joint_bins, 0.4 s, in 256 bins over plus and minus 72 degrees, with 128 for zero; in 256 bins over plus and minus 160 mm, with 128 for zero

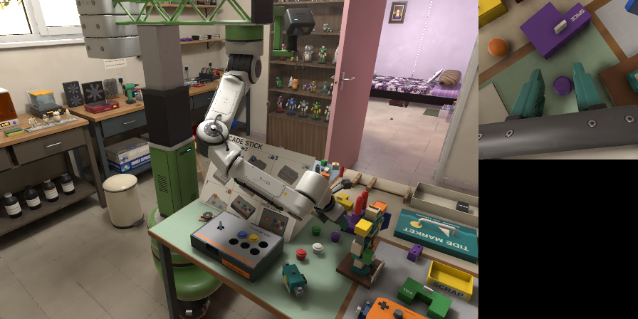R joints 84 66 -109 79 -71 52 -77, 784 -174 78, 31 54 -78, 87 -50 0, 39. Torso joints 513. Base. Camera 903 -1016 686, -46 78 -43, 86 50 -1

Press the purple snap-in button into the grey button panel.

127 123 127 121 128 127 122 106 128 128 128 128
